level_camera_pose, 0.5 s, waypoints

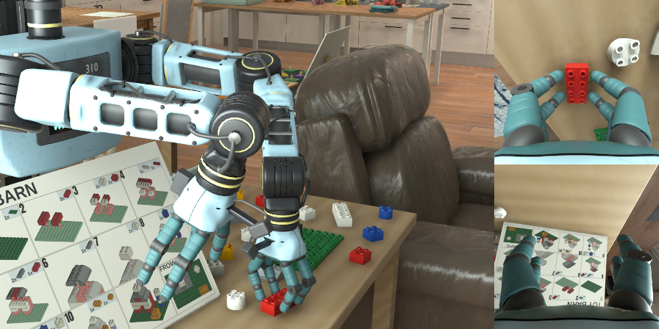R -83 425 898, -35 92 17, -43 1 -90, 112, tips 19 -66 131, 19 66 131, -19 66 131, -19 -66 131. L 63 604 1146, 0 100 0, -72 0 69, 37, tips 19 27 131, 19 -26 131, -19 -26 131, -19 27 130. Base. Camera 626, 0 30 95, 100 -1 0
R479606474465592517457501410112t500500500i500500500m500500500r500500500 L516651536500600500428500569037t500500500i500500500m500500500r500500500 B500500500

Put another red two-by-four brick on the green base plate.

R479606475465592517457500410112 L516651536500600500427500568011t500472490i500537483m500537483r500464484
